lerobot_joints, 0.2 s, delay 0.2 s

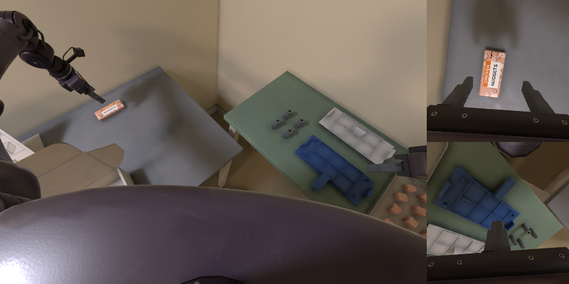R joints 83 123 -77 131 -74 20 101, 289 -414 221, 25 26 -93, -6 97 25, 0. L joints 86 56 -95 38 -77 16 -146, 558 545 124, 15 -16 -98, -64 -77 2, 84. Torso joints 749. Base. Camera 117 6 640, 45 4 -89, 9 -100 0
{"right_j1.pos": 82.6, "right_j2.pos": 123.0, "right_j3.pos": -77.1, "right_j4.pos": 131.4, "right_j5.pos": -74.4, "right_j6.pos": 19.5, "right_j7.pos": 101.3, "right_grip.pos": 0, "left_j1.pos": 86.0, "left_j2.pos": 55.7, "left_j3.pos": -94.7, "left_j4.pos": 37.7, "left_j5.pos": -77.4, "left_j6.pos": 16.2, "left_j7.pos": -145.9, "left_grip.pos": 76, "t1.pos": 748.9, "forward.pos": 0.0, "left.pos": 0.0, "turn_left.pos": 0.0}

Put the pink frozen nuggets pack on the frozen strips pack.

{"right_j1.pos": 83.5, "right_j2.pos": 123.0, "right_j3.pos": -78.3, "right_j4.pos": 131.3, "right_j5.pos": -74.5, "right_j6.pos": 18.9, "right_j7.pos": 100.9, "right_grip.pos": 0, "left_j1.pos": 85.7, "left_j2.pos": 53.1, "left_j3.pos": -95.8, "left_j4.pos": 33.9, "left_j5.pos": -76.5, "left_j6.pos": 16.7, "left_j7.pos": -151.1, "left_grip.pos": 76, "t1.pos": 752.3, "forward.pos": -0.1, "left.pos": 0.2, "turn_left.pos": 0.0}
